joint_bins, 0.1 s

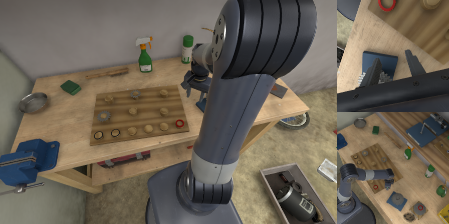R joints 19 21 101 0 57 27, 413 -124 130, 1 -1 -100, 72 69 0, 51. Torso joints 534. Camera 9 131 668, 55 -17 -82, -30 -95 0

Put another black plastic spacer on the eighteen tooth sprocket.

119 127 131 128 126 122 118 128
